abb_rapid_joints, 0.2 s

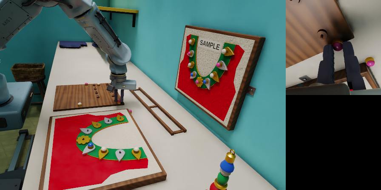R joints 41 49 43 106 -61 51 -57, 553 -98 32, 0 0 -100, 95 -31 0, 13. Torso joints 480. Base. Camera 370 -805 385, 36 84 -41, 93 -36 8
MoveAbsJ [40.5,48.8,42.8,106.4,-60.6,51.3,-56.8], vmax, fine, tool0;
g_MoveTo 12.6;
Set_torso [480.2];
Set_base [0.0,0.0,0.0];

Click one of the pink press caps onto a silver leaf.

MoveAbsJ [41.3,47.5,43.7,106.2,-59.6,52.7,-58.6], vmax, fine, tool0;
g_MoveTo 0.0;
Set_base [0.1,-0.1,0.0];
